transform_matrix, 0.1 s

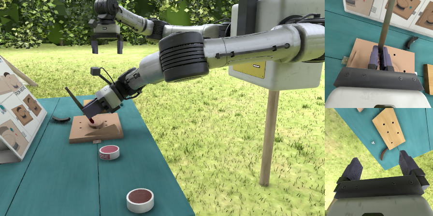R 555 -298 238, 6 12 -99, 92 -38 1, 94. L 642 -13 71, 86 9 -50, 10 -99 1, 9. Base. Camera 601 846 330, -22 -93 -29, -97 24 -1
right matrix: 0.378 0.924 0.059 0.555 0.915 -0.383 0.125 -0.298 0.138 0.007 -0.990 0.238; gripper: 0.094
left matrix: 0.498 0.105 0.861 0.642 0.059 -0.994 0.087 -0.013 0.865 0.008 -0.501 0.071; gripper: 0.009
base: 0.000 0.000 0.000

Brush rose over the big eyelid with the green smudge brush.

right matrix: 0.378 0.924 0.058 0.555 0.915 -0.383 0.125 -0.297 0.138 0.006 -0.990 0.238
left matrix: 0.500 0.107 0.860 0.639 0.051 -0.994 0.094 0.000 0.865 -0.003 -0.502 0.069; gripper: 0.000
base: 0.000 0.000 -0.001
